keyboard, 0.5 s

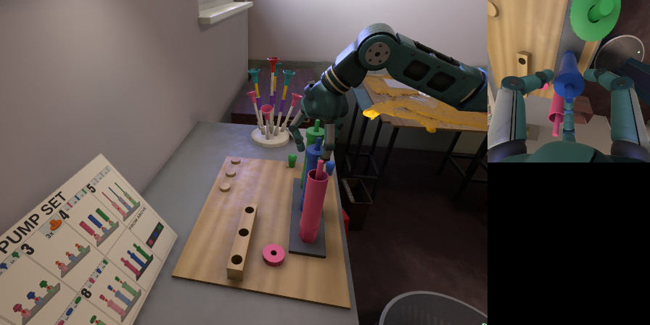R 167 329 530, 0 100 1, 90 1 -43, 56, tips 0 -36 153, 32 18 153, -31 18 153. Base. Camera 549, -1 56 83, 100 2 0

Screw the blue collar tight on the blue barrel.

> f2 e43 x23 thumb 0 6 -1 index -6 -3 -2 middle 6 -3 -2
